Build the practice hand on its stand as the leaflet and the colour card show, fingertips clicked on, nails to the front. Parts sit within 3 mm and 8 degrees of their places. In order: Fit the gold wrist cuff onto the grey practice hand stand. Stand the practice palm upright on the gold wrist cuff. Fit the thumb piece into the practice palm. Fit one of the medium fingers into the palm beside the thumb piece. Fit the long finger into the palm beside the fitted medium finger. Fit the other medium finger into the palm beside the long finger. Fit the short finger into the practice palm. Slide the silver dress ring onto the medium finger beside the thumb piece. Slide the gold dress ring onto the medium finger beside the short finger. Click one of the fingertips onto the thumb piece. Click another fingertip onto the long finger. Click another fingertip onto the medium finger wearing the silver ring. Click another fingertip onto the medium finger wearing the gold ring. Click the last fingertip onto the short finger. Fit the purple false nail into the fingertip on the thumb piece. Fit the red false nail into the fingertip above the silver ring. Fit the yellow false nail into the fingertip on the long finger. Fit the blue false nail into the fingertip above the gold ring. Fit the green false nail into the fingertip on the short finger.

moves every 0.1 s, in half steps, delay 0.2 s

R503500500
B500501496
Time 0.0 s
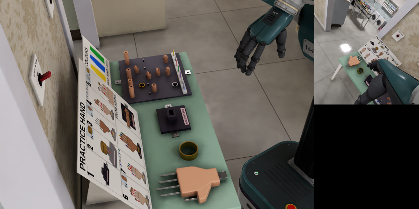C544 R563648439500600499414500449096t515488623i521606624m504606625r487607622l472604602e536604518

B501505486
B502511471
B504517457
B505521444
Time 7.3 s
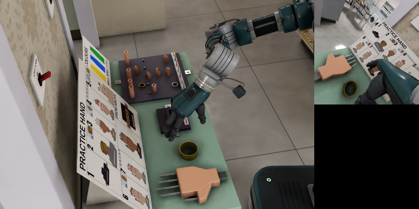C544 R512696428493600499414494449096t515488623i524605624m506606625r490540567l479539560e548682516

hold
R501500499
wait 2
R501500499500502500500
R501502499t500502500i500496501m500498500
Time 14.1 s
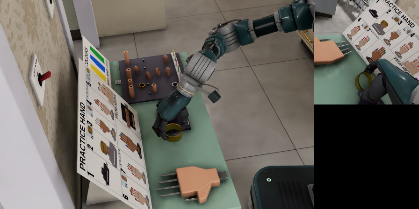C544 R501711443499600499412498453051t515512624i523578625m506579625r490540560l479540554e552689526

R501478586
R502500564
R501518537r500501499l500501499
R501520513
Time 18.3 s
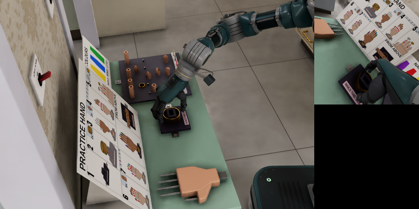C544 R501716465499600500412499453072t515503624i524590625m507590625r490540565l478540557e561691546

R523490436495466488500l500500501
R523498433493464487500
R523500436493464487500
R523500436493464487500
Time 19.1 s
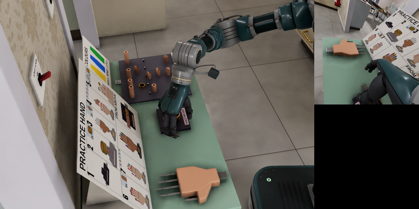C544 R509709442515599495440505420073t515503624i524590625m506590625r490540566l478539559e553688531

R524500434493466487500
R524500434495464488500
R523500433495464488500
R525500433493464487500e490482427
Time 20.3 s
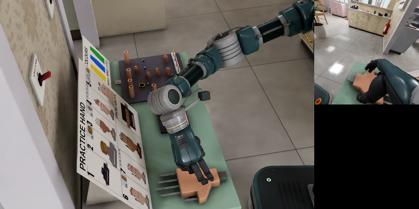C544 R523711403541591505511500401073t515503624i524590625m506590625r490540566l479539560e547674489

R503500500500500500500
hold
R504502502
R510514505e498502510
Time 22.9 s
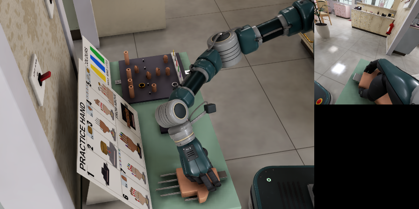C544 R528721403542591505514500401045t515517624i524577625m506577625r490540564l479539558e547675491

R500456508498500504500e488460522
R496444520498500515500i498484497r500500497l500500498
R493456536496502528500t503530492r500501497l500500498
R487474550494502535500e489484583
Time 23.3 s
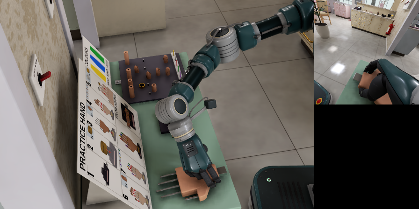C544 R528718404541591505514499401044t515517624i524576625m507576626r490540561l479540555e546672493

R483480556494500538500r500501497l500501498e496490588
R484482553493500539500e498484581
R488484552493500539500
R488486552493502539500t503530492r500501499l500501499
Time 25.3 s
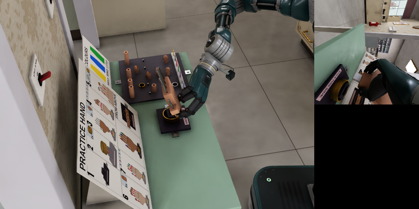C544 R507702456421560488512496401044t517517624i524576625m507576626r489543556l478542551e564670563

R492522529498500524500
R497528514499500514500
hold
hold
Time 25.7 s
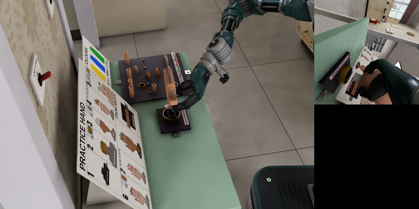C544 R504702465409540487512496401044t516517624i524576625m507576626r489543556l478542551e574678570

R503498497
hold
R503502497501498501500
R500504494504496504500
R500504494505496506500
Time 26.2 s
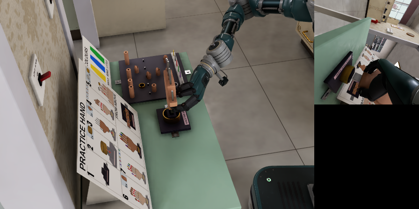C544 R503704466408537487512496401044t516517624i524576625m507576626r489543556l478542551e575681570

hold
R503500497
hold
hold
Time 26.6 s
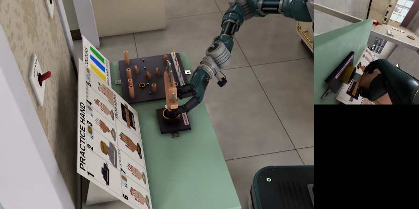C544 R503705465407535486514499401044t516517624i524576625m507576626r489543556l478542551e575681570

R501500499500498500500
R501504499
R501508499
R501510499
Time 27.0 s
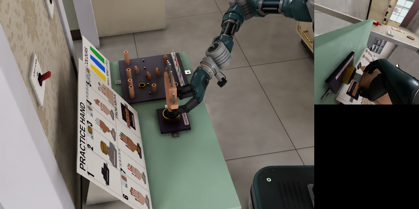C544 R503706465408535485515499401044t516517624i524576625m507576626r489543556l478542551e575681570

R501508499
R501508499
R503508497
R503510497
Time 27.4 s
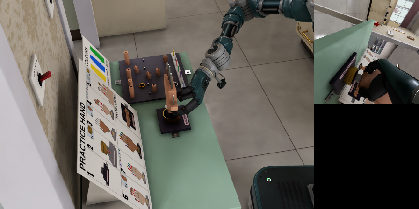C544 R503708465408536485515499401044t516517624i524576625m507576626r489543556l478542551e576682570

R503510497
R501510499
R501508499
R501508499
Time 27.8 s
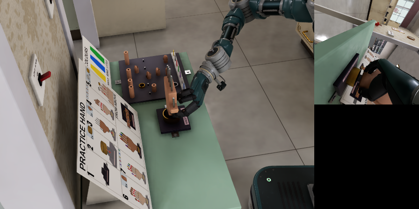C544 R503710465408536485515499401044t516517624i524576625m507576626r489543556l478542551e576684569

R503508497
hold
hold
hold
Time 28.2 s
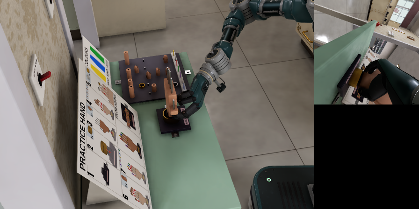C544 R503712465408535485515499401044t516517624i524576625m507576626r489543556l478542551e577685569

Rt500516497i499492499m499492498
Rt501500500i500499500m500499500
Rt500499500i500501500m500501500
Rt500499500i500502500m500502500
R501500499t500499500i500502500m500502500
Rt500498500i500503500m500503500
Rt499492500i500508500m500507500r500500503l501498502
Rt499494500i500506500r500499504l501497503
Rr500498507l500498505
hold
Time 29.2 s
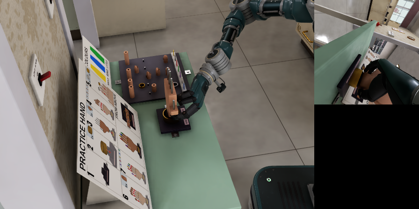C544 R503712465408535485515499401055t516512625i524581625m507581626r489543557l478541551e577685569

R513496499r500501503l501500502
R532488503t500501500r500500502l501500502
R544482506i499501500r500500502
R545480508l500500502
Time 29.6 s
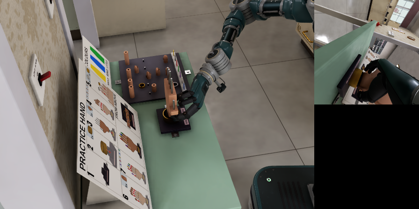C544 R504712465408536485515499401062t515508625i524585625m507585626r490541563l478539556e577685569

R532486503e511486515
R517494501r500499501l500500502e502486509
Re500494503
hold
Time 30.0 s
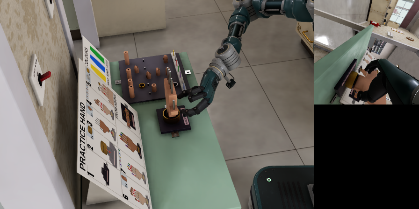C544 R512709467408535485515499401062t515508625i523585625m507585626r490541565l478539558e581684573

hold
R515494516502502493500t500505500i500495500m500494500
R522490539502504485500t500511500i500489500m500488500
R517490566504508475500t500511500i500488500m500487500l501500500
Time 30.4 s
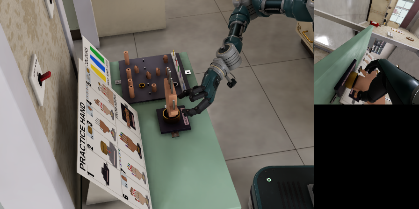C544 R512709467408535485515499401062t515508625i523585625m507585626r490540566l478539560e580683573

R500494579504510469500t500511500i500488500m500487500
R472498585506512465500t500510500m500494500
R450500581504512463500t500508500i500495500m500495500
R428498572503512465500t500504500i500496500
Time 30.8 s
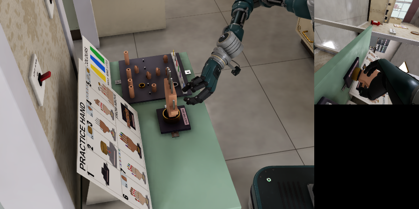C544 R515708476412547490511499401040t515518625i523574625m507573626r490540566l479539560e585671580

R414498560501512469500t500502499m500496499e469434487
R407498553501512472500t500509498i500494499m499494498r500500498l500501498e461456479
R410502547501510475500t500501500i500499500m500500499r501500500l500501500
R435514533499506482500m500502500r500500501
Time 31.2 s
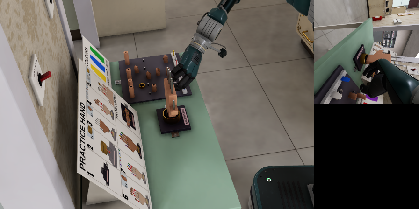C544 R502708494427569498502499400024t515527624i523567626m507566626r490540566l479539560e583655581

R464528517500502489500l500500501
R488522505
hold
hold
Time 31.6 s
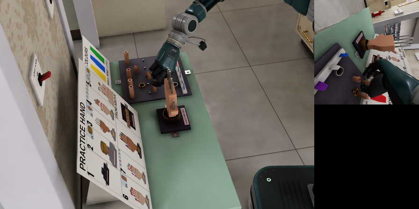C544 R488712502438578501497499400022t515529624i523565625m506566625r490540566l479540560e576654577

R503500497
R503502497
R503512494499502501500
R505522493
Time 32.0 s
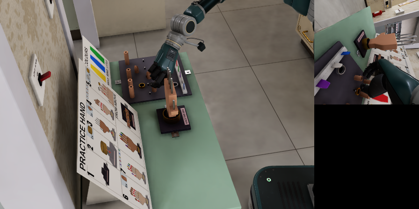C544 R487713503438578501497500400022t515528624i523565625m506566625r490540566l478540560e576654576

R504526496
R503522497
hold
R503504497
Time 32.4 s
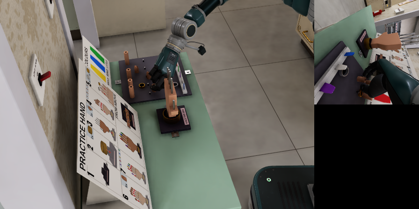C544 R487716502438578501496499400022t515528624i523565625m506566625r490540566l478540560e575656576

hold
hold
Rt500506500i500495500m500496500
hold
Ri500494500m500496500
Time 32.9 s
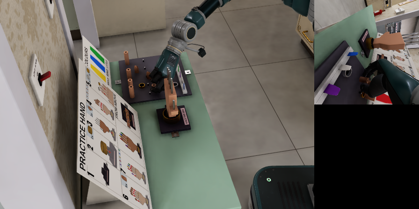C544 R487718502438578501496499400022t515528624i523565626m506566625r490540566l478540560e575657576

Rt500505500i500494500m500496500
Rt500503500i500494500m500496500
Rt500500499i500499499m500498500
Rt500507498i499497499m500499499r500500499
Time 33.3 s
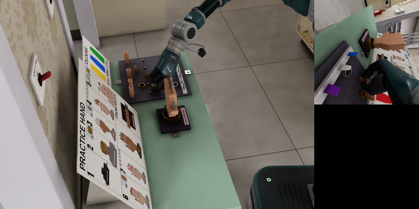C544 R487718502438578501496499400012t515533625i524560626m506561625r490540566l478540560e575657576

Rt501513496i499495498m500497498r500500497l501500498
Rt502517494i499493497m499495497
Rt502515495i499492497m499493497r500500497l501500497
R506482497r500500497
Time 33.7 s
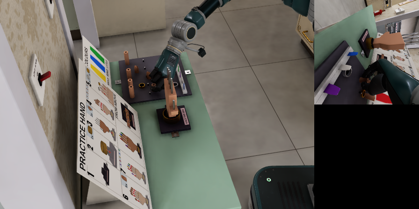C544 R487718502438578501496499400010t515534624i524558626m507561625r490540565l478540559e575657576

R513452499l501500498
R531426501r500500497l500500498e526466522
R558416507
R572418499499506499500r500501497l500500498
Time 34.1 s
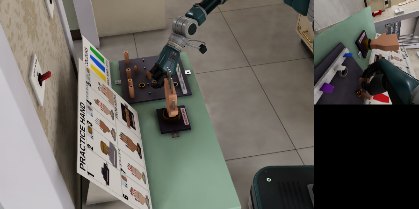C544 R489712502437578501496499400009t515536624i524558625m506561625r490540561l479540556e576655577

R569422480499516496500
R554432458500526494500r500501498l501501498
R534446442500534494500
R523456436499540493500e456472470
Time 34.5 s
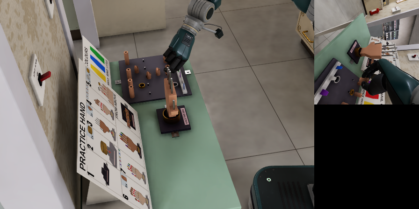C544 R501698502438579504492498400009t515536624i524558625m506561625r490540559l479540554e585648583

R518458434497542494500r500501499l500501498e445470458
R520456433497542494500e441466451
R520456433497542494500e436466439
R520458433497542494500i498492497m500493497r499501499e436462431
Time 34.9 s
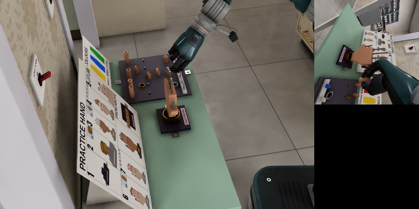C544 R507687489446582520463498407009t515536624i524558625m506561625r490541557l479541552e577641577

R520460433496540496500e440460422
R520458436496540496500e445456417
R520458436496540496500
R520458436496540496500
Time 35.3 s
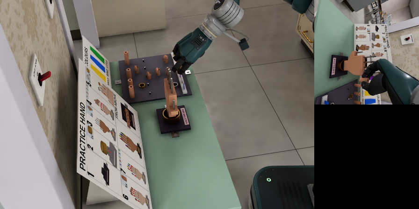C544 R511679476457584532438498422009t515536624i524558625m506561625r490542556l478541551e564634562

R520458436496540496500
R520458436494540497500
R520460436496540498500
R508472438497538497500e484468403
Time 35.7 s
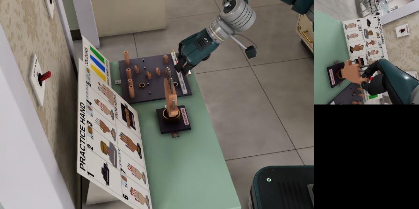C544 R515670464471587539418498442009t515536624i524558625m506561625r490542556l478541551e555625544

R488492440497534497500
R462524453497526497500
R440558471
R438572486
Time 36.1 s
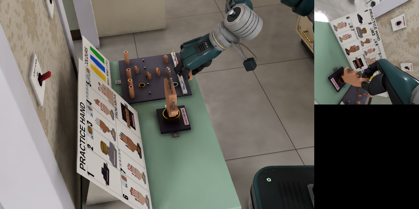C544 R515666451483589543406499465009t515536624i524558625m506561625r490542556l478541551e551619524

R459568494
R483548496
R497522497
R500504497
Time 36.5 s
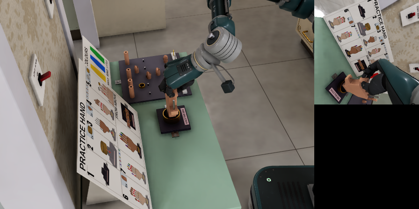C544 R505680449486589543405500469009t515536624i524558625m506561625r490542556l478541551e547627518

hold
hold
R503502497505500506500
R504504496512500510500e501488475
R505504493516500512500
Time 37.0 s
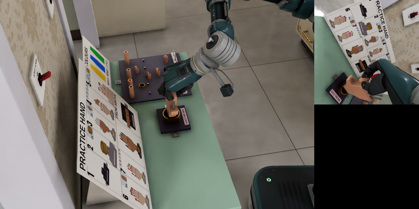C544 R504681449485589543405500468009t515536624i524558625m506561625r490542556l478541551e546629517

R503502494515500511500
hold
R501500499
hold
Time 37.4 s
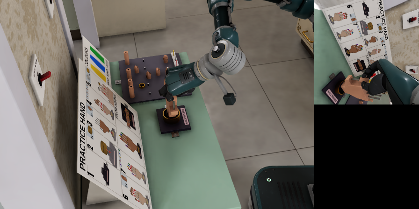C544 R504682448479583551405496468009t515536624i524558625m506561625r490542556l478541551e546627512

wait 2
R501500499
R501502499501500499500
R501506499
R501508499
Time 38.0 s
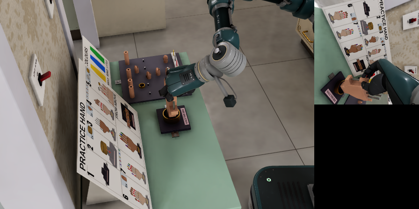C544 R504682448479583552405496468009t515536624i524558625m506561625r490542556l478541551e546627512

R501508499
R501508499
hold
hold
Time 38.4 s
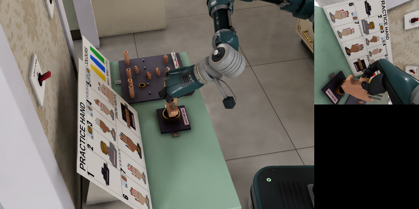C544 R504684448479583552405496468009t515536624i524558625m506561625r490542556l478541551e546627512

hold
R504518499
R504534499
R501542499
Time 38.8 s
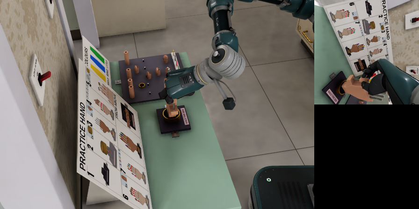C544 R504684448479583552405496468009t515536624i524558625m506561625r490542556l478541551e546628512

R501536499
R501522499
hold
hold
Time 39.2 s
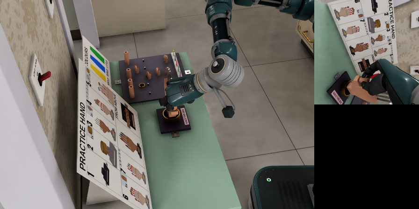C544 R504693448479583552405497468009t515536624i524558625m506561625r490542556l478541551e545632511

hold
Rt501507498i499496499m500496499
Rt500501500i500499500m500499500
Rt500499500i500501500m500501500
Rt500499500i500502500m500502500
Rt500498500i500502500m500503500
Rt500498500i500503500m500503500
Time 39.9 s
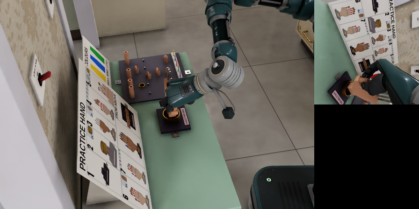C544 R504693448479583552405496468012t515533625i524559626m506562625r490542556l478541551e545633511

Rt500495500i500505500m500504500r500500503l500500502
Ri500505500m500502500r500499504l500499503
Rr501497505l501498506
Rr500499505l501498505
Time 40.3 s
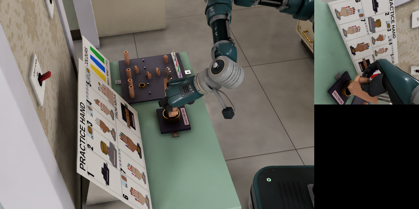C544 R504693448479583552405496468019t515530624i524563626m506566625r490542558l478541552e545633511

R501482499r500500504l500500503
R501452499r500501503l500500502e507474505
R503420500r500500502l500500502e512456508
R501396501r500500502e517446509
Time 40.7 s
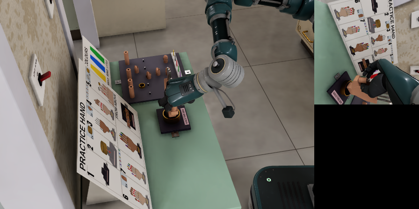C544 R504692448479583552405497468023t515528624i524566626m506566625r490540563l479539557e545632511

R497386506499500499500e521444514
R493384510496502498500r500500501
R479412527490504498500
R460460551482506495500
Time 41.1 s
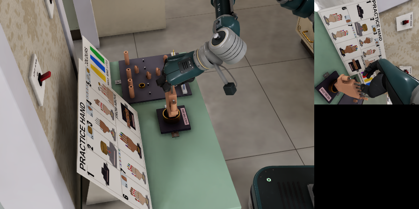C544 R504670449480583552405497468023t515528624i524566626m506566625r490540566l478539559e548622513

R445514570476506492500
R442550575473508492500
R445570573475508493500
R448576570476506495500e504558572
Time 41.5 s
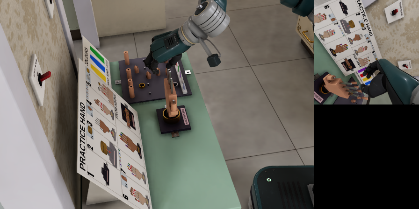C544 R497663458484589543404496472023t515528624i524566626m506566625r490540566l478539559e550621524

R446576569476506495500
R448574570475506493500
R446576571475508493500
R446576571475508493500
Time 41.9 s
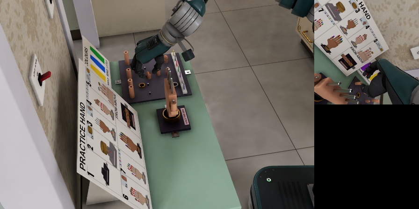C544 R485678472490596527403497477023t515528624i524566626m506566625r490540566l478539559e550633539

R446576569476506495500
R446574569476506495500e514550533
R457572556479506495500
R473562536487504498500
